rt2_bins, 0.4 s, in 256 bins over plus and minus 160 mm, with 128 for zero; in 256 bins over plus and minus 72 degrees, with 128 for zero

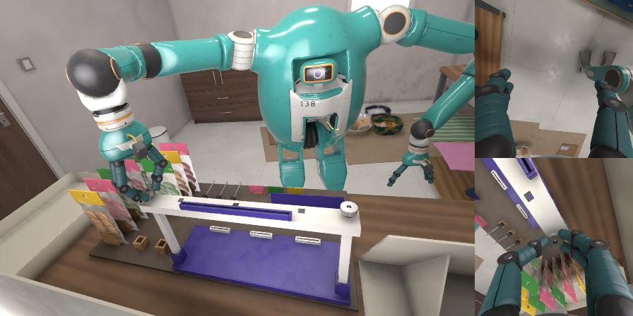R 523 -459 1021, 0 -1 -100, 72 -70 1, 13, tips 0 -16 145, 12 14 146, -12 15 147. L 117 364 589, 0 0 -100, -1 -100 0, 126, tips 0 75 145, 12 -74 147, -12 -74 147. Base. Camera 909 -218 1298, -85 -10 -52, -1 98 -18

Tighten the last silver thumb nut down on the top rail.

0 129 128 128 128 127 46 255 128 124 130 128 130 129 128 130 129 128 128 128 128 128 128 0 128 128 128 128 128 128 128 128 128 128 128 128
